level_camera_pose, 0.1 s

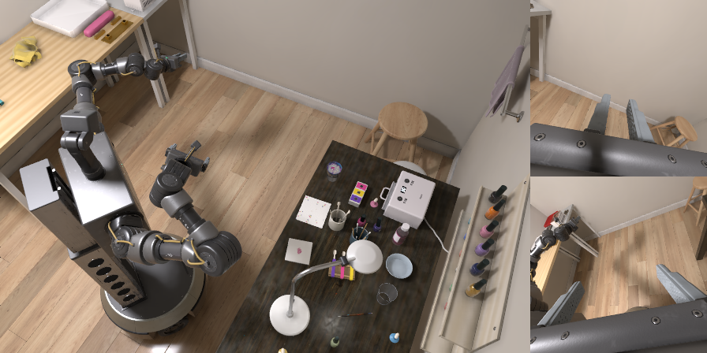R -275 1133 848, 3 59 80, 92 30 -26, 110. L -432 1348 1614, 48 31 82, 87 -25 -42, 26. Base. Camera 1583, -1 83 55, 100 2 0
R431783462503559580592530474110 L392837654548531582587475458026 B500500500

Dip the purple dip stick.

R432783462503560580592531474110 L393837654548531582587475458026 B541499468
